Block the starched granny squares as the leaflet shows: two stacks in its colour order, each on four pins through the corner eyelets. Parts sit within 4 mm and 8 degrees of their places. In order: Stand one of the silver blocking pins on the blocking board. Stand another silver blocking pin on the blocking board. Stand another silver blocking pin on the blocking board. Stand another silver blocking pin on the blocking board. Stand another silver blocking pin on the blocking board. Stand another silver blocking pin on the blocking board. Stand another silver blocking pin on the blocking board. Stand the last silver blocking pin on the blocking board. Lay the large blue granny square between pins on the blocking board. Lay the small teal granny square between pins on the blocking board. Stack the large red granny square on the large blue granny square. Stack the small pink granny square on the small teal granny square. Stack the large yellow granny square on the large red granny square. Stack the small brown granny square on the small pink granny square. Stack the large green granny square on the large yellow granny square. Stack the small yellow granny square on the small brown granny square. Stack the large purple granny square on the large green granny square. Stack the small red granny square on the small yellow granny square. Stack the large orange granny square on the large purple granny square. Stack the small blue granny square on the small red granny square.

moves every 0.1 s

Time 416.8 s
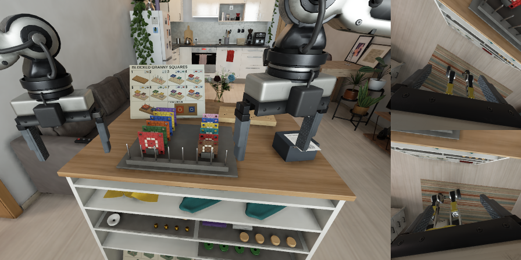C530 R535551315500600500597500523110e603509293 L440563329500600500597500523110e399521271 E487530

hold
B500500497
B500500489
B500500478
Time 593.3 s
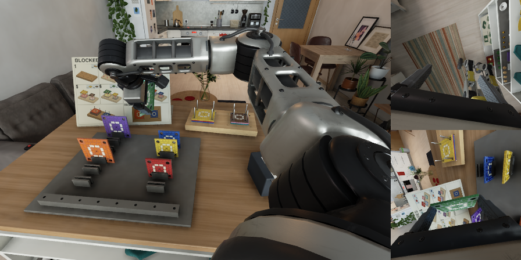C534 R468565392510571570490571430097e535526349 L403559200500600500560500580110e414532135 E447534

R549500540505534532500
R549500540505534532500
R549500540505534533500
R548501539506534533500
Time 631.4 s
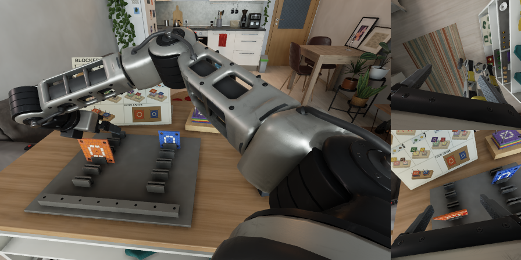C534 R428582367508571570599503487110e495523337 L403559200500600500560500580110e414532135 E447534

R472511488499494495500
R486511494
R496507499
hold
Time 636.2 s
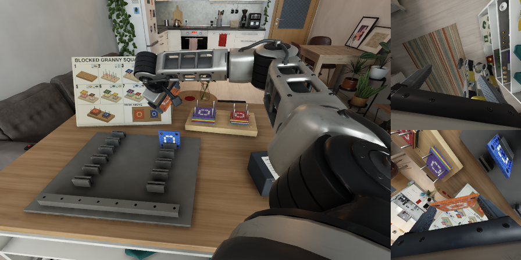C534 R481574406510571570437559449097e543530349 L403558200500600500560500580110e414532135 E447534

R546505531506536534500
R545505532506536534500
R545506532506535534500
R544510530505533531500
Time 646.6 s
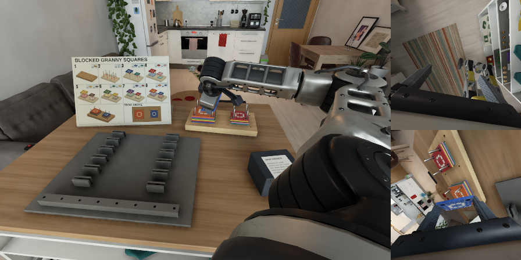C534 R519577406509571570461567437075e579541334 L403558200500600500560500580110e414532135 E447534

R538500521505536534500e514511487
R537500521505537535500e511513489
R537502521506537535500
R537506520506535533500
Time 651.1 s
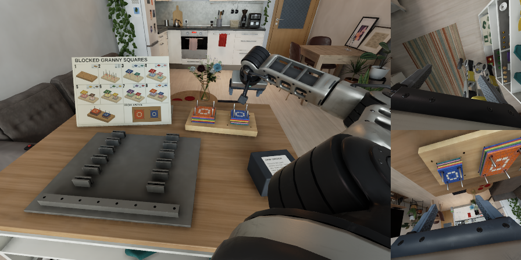C534 R550572417512571569401500516090e589547325 L403559200500600500560500580110e414532135 E447534

R497476481
R498488486
R498495493
hold
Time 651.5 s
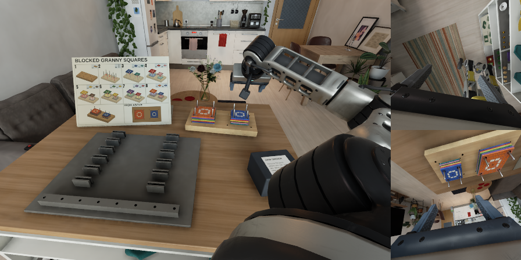C534 R549567412512571569401500517090e590548323 L403559200500600500560500580110e414532135 E447534

hold
hold
hold
hold
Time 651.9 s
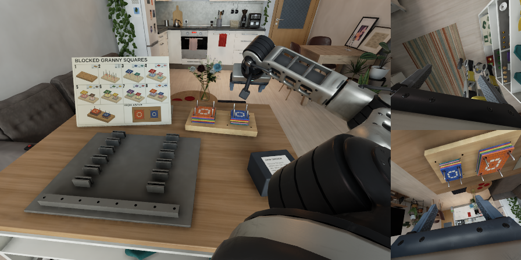C534 R549567412512571569401500517090e590548323 L403559200500600500560500580110e414532135 E447534

hold
hold
hold
hold
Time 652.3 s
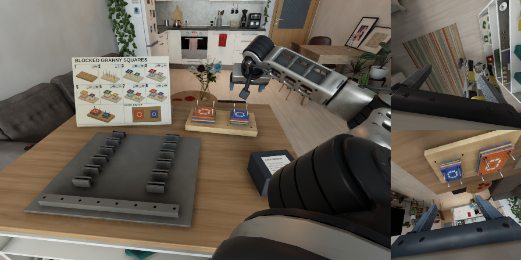C534 R549567412512571569401500517090e590548323 L403559200500600500560500580110e414532135 E447534

done
